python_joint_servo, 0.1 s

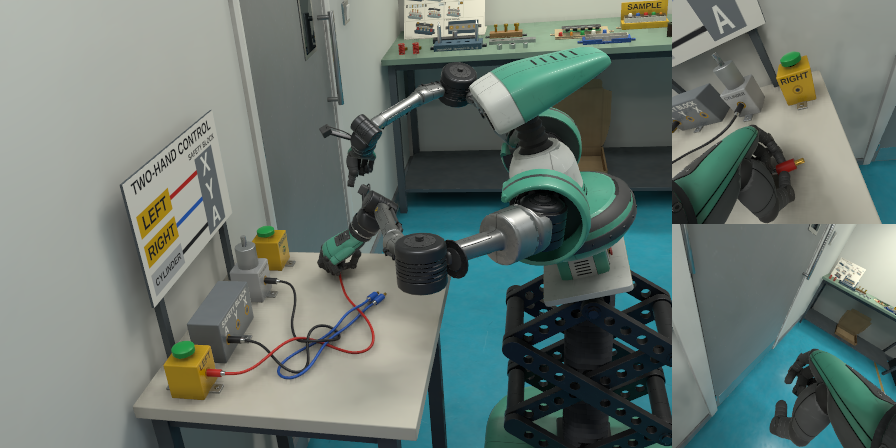R joints 135 38 -112 101 -102 102 -40, 586 -209 98, 25 5 -97, 18 -98 0, 14, tips 17 27 107, 17 68 108, 7 43 74, -10 40 66, -21 39 60. L joints 111 50 -98 121 53 -76 103, 552 104 3, 9 -24 -97, -93 -36 0, 1, tips 17 -34 106, 18 -57 108, 7 -44 64, -10 -41 57, -21 -41 52. Torso joints 142. Base. Camera 84 1609 892, 26 -86 -43, -96 -24 -12
right.servo_j([2.365, 0.661, -1.963, 1.767, -1.784, 1.774, -0.691])
right.gripper.move(0.014)
right.move_thumb(0.017, 0.027, 0.107)
right.move_index(0.017, 0.068, 0.108)
right.move_middle(0.007, 0.043, 0.074)
right.move_ring(-0.010, 0.040, 0.066)
right.move_little(-0.021, 0.039, 0.060)
left.servo_j([1.939, 0.871, -1.704, 2.108, 0.925, -1.318, 1.803])
left.gripper.move(0.001)
left.move_thumb(0.017, -0.034, 0.106)
left.move_index(0.018, -0.057, 0.108)
left.move_middle(0.007, -0.044, 0.064)
left.move_ring(-0.010, -0.041, 0.057)
left.move_little(-0.021, -0.041, 0.052)
torso.move(0.142)
base.move(0.000, 0.000, 0.000)

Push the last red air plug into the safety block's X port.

right.move_index(0.017, 0.067, 0.108)
right.move_middle(0.007, 0.043, 0.075)
right.move_ring(-0.010, 0.040, 0.065)
right.move_little(-0.022, 0.039, 0.059)
left.servo_j([1.963, 0.889, -1.679, 2.117, 0.957, -1.359, 1.805])
left.gripper.move(0.000)
left.move_thumb(0.020, -0.046, 0.100)
left.move_index(0.021, -0.045, 0.101)
left.move_middle(0.007, -0.044, 0.063)
left.move_ring(-0.011, -0.042, 0.056)
